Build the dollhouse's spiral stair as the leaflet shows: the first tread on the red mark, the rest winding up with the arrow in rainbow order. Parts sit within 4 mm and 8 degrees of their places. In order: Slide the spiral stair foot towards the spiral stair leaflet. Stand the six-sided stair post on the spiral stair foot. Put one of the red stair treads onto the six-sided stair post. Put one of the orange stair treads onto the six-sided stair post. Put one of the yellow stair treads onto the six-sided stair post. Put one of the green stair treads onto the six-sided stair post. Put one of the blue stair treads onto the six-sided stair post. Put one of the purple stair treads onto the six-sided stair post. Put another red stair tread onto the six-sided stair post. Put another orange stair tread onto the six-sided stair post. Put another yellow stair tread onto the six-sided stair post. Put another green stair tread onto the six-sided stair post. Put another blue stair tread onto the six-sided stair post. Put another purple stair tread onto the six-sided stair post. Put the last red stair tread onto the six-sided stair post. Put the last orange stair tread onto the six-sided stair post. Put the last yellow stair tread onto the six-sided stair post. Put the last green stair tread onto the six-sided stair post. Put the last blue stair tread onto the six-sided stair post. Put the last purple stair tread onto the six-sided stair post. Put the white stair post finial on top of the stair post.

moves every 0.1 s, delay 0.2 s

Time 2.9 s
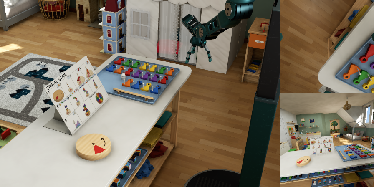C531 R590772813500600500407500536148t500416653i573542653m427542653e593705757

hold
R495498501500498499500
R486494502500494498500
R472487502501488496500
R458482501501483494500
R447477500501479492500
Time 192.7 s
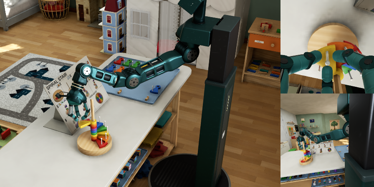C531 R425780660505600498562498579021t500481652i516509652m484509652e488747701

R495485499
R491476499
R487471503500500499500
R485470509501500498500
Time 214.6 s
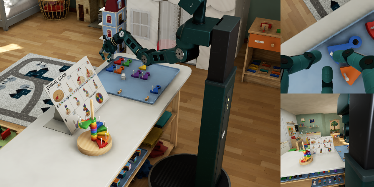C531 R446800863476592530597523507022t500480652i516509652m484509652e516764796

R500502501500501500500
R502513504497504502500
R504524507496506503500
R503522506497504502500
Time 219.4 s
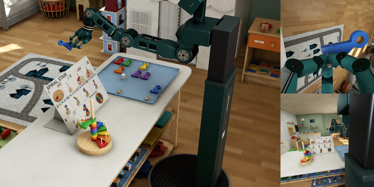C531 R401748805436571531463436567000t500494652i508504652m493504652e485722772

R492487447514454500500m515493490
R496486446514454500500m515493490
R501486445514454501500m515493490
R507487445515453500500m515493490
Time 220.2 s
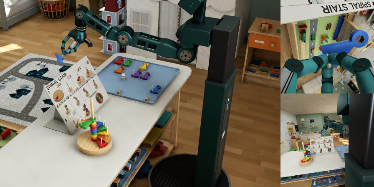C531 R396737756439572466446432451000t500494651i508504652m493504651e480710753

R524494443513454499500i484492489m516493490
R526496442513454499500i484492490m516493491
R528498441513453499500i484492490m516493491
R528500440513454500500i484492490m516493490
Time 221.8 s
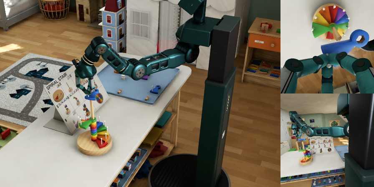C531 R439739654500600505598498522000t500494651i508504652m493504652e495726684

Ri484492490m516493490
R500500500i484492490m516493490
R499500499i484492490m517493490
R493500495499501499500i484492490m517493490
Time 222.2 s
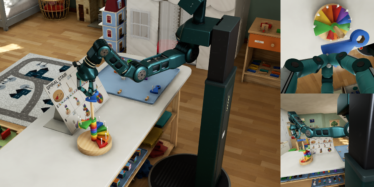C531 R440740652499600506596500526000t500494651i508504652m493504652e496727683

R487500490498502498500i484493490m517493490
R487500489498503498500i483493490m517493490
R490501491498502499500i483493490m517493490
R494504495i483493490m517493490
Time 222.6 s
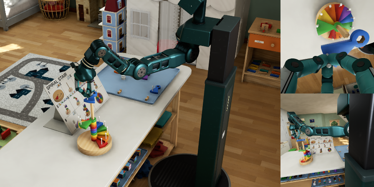C531 R438740650500600505597499525000t500494651i508504652m493504652e495722684

R498506499i483492489m517493489
R500507500t500509495i483492489m517493489
R500507500i483493489m517493489
R500508500i483493490m517494490
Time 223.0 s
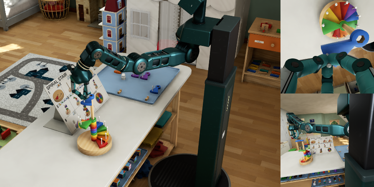C531 R434742647502600503597498523000t500494651i508504652m493504652e495718684

R500509500i483493490m517494490
R500510500i483493490m517494490
R500511500i483493489m517494489
R500507500i483493489m517494489
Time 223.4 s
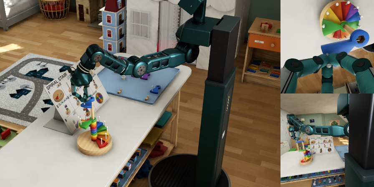C531 R434745647501600503597498523000t500494651i508504652m493504652e495721684

Ri483493489m517494489
Ri483493490m517494490
R501500501i483493490m517494490
Ri483493490m517494490
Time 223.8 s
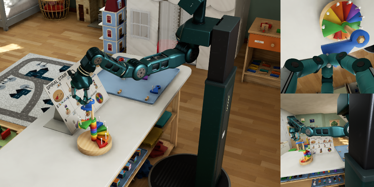C531 R434749647502600503597498523000t500494651i508504652m493504652e495725684

R500500500i483493489m517494490
Ri483493489m517494489
R500500500i483493489m517494489
R500504500i483493489m517494489
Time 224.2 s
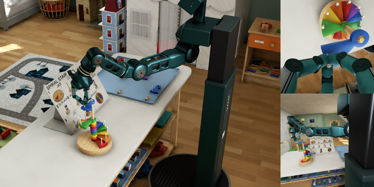C531 R434749647502600503597498523000t500494651i508504652m493504652e495725684

R501509500501500500500i483493490m517494490
R501516500i483493490m517494490
R501522500501500499500i483493490m517494490
R500526500502499499500i483493489m517494489
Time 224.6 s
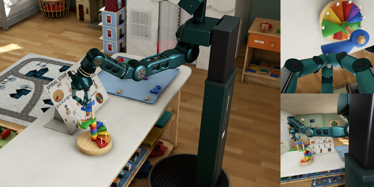C531 R434750647501600503597498523000t500494651i508504651m493504652e495727684

R501527500i483493489m517494489
R501526501501499500500i483493489m517494489
R501524501i483493489m517494490
R500520500i483493489m517494490
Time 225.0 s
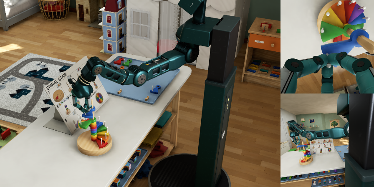C531 R435761647502600506597496524000t500494651i508504651m493504652e496735684

R500517500i483493489m517494490
R501514500i483493489m517494489
R501510499i483493489m517494489
R500506499i483493489m517494489
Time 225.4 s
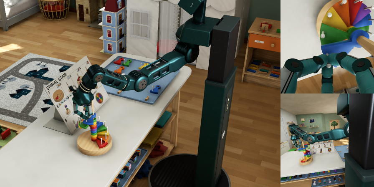C531 R435771647502600507597496525000t500494651i507504651m493504652e497742684

R500503499i483493489m517494489
Ri483493490m517494490
R501501500i483493490m517494490
Ri483493490m517494490
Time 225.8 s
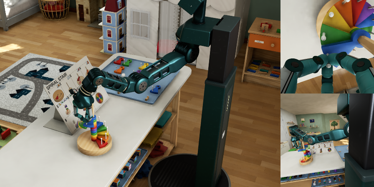C531 R435774647502600506597496525000t500494651i507504651m493504652e497744684

R500500500i483493489m517494489
Ri483493489m517494489
Ri483493489m517494489
Rt500507496i487495492m513496492
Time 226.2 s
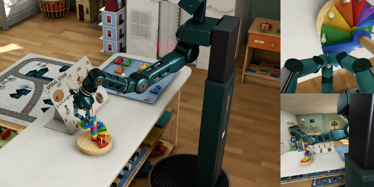C531 R435774647502600506597496525000t500494651i507504651m493504652e498744684

Rt500502499i495498498m505498498
Rt500499500i501500500m499500500
Rt500499500i501501500
Rt500498500i502501500m499501500
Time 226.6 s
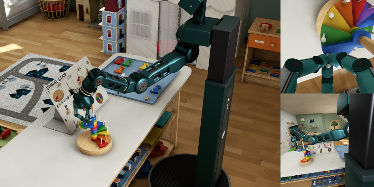C531 R435774647502600506597496525000t500494652i508504651m493504652e498744684

Rt500498500m498501500
Rt500493500i505503500m495503500
Rt500490500i507504500m492504500
hold
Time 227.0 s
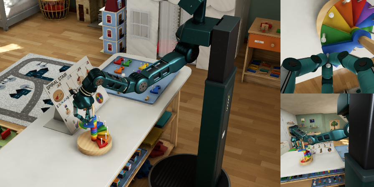C531 R435774647502600506597496525005t500491652i510506652m490506652e498744684

Ri504502501
R500499500
hold
R500498500
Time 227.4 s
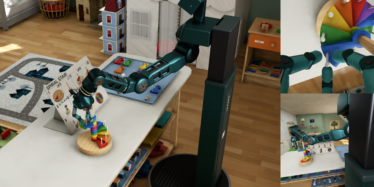C531 R435774647502600506597496525021t500482652i516509652m483510652e498744684

R500496500
R500491499
R500480498t500499501
R499467498
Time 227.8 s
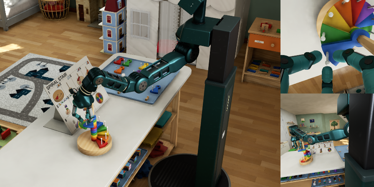C531 R435773647502600506597496525022t500481652i517510653m483510652e497743684

R497454500500502499500
R495447506498506498500
R490451521494514496500
R486462535489523493500
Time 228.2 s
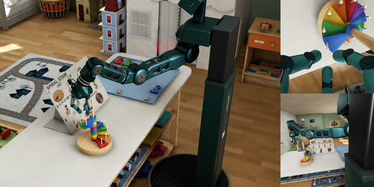C531 R434757646504600506597495522022t500480653i517510653m483510652e496731683

R481476544484532491500
R478488548480538489500
R476496546478540488500
R475499544477541488500
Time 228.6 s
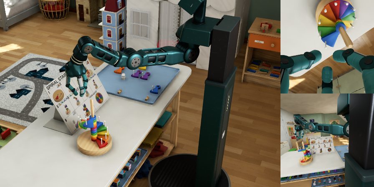C531 R428742661513598483598485485022t500480653i517510653m483510652e490715693

R475501544476542488500
R475501546476542488500
R475499549477542488500
R476498552477542487500
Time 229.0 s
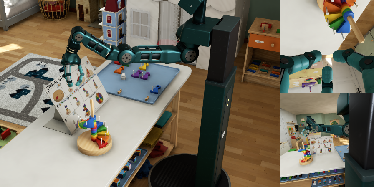C531 R416742679506582443568455442022t500480653i517510653m483510652e481719713

R477497556476542486500
R478496559477541487500
R480495561478540488500
R481494563478538489500
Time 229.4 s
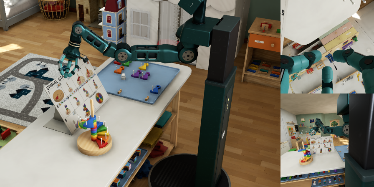C531 R405740703476559423515424437022t500480653i517510653m483510652e477726733

R483493564478537490500
R486493565478536491500
R491495566478534491500
R495496567478533491500
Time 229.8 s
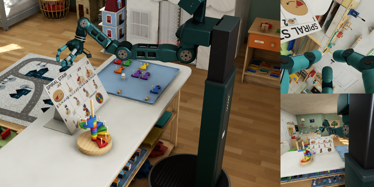C531 R397737727444543429476410465022t500480653i517510653m483510652e479732752

R500498567479533490500
R506501566479532489500
R511504565479531488500
R515508565479530488500
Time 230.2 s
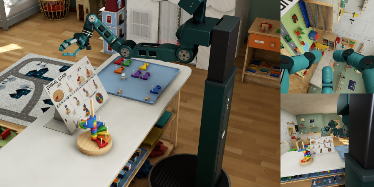C531 R394735761416533456456412519022t500480653i517510653m483510652e484737767

R519512563480529488500
R524516560480529487500
R528519557481528486500
R531522555481528486500
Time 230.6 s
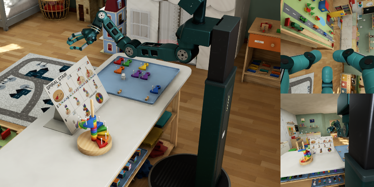C531 R401739790410540485460434564022t500480653i517510653m483510652e491741779

R534525551482528486500
R537528547482527486500
R540530544483527485500
R543531540484527485500
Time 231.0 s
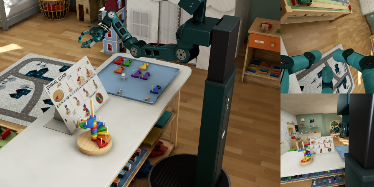C531 R415750814419558508483463591022t500480653i517510653m483510652e499747789

R545533537484527485500
R547535533484527486500
R548535529485527486500
R550535525485528485500
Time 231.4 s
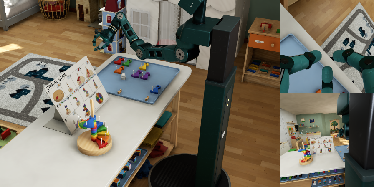C531 R435765831440577520516487598022t500480653i517510653m483510652e508753796

R552535521485528485500
R554536518485529485500
R555535513485530486500
R552533509486528487500
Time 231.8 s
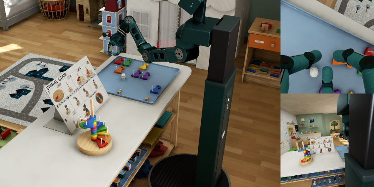C531 R458781842468593520555501584022t500480653i517510653m483510652e518761799

R532520505491517491500
R511506501497506496500
hold
hold
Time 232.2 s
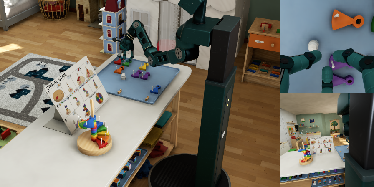C531 R477792845488599511579503561022t500480653i517510653m483510652e526768800

hold
R500500501
R511508502497507498500
R530523503492520494500
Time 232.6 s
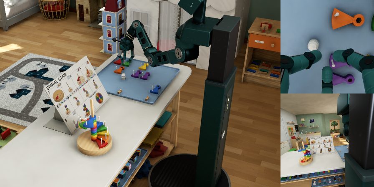C531 R477792845489599511579502561022t500480653i517510653m483510652e526768800

R536532502490524492500
R527532501492518494500
R514526500496510497500
R505518500499504499500
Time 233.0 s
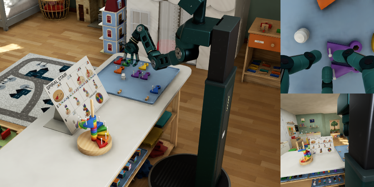C531 R488802846499600502592501538022t500480653i517510653m483510652e531773799

R501509500
R500503500
hold
hold
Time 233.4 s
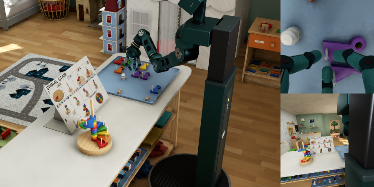C531 R491809846500600500594500533022t500480653i517510653m483510652e534777797

R500509499t500504500i497498500m502499501
R500518499t500506500i495497500m504498501
R500514500t500506500m504498500
R500505501t500506500i495497500m506497500
Rt500506500i495497500m506497500
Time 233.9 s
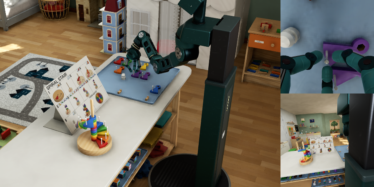C531 R491813846500600500594500533018t500484653i515509653m484509653e534779796

R500499499t500506500i495497500m505497500
R500495499t500506499i495497499m506497499
R500489500t500501499i495497499m502499499
R500479501501500501500t500504497i495497497m506497496
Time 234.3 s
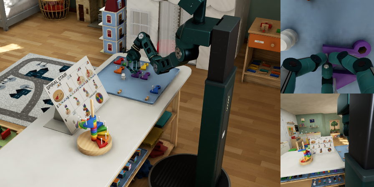C531 R491814846500600500594500533004t500491653i509505653m490506653e534779796

R500470500502500501500t500507496i492495495m510494494
R500463499503500502500t500510495i489494492m513492492
R500461499503500502500
R501469500503500502500
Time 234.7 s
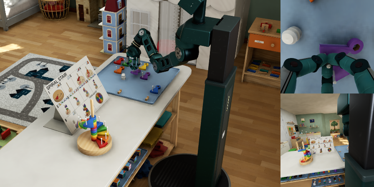C531 R491805846499600501594500533000t500492652i507504652m491505653e534777798

R499481501
R499491501
hold
hold
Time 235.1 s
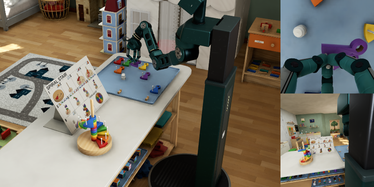C531 R491792846496600506594502533000t500493652i506504652m492505652e533773800

hold
hold
R492494500499500499500
R481488498497499498500
R466480491495497496500
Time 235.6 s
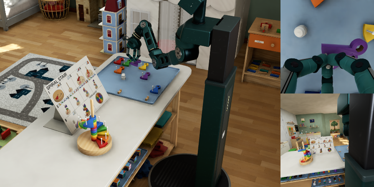C531 R490792846496600505594502533000t500493652i506504652m492505652e532773800

R455474482494496494500
R449471472495496492500i489494494m513492492
R450471464496496491500i490495494m513492492
R453471458496497492500i490495494m513492492
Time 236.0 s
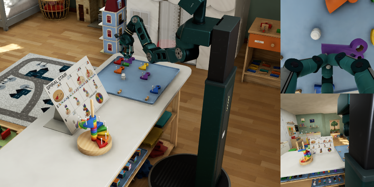C531 R477784842502600498593499537000t500493652i506504652m492505652e522761802

R456470454497498492500i490495494
R460470451498499492500
R464470449499499492500
R466470446500499493500
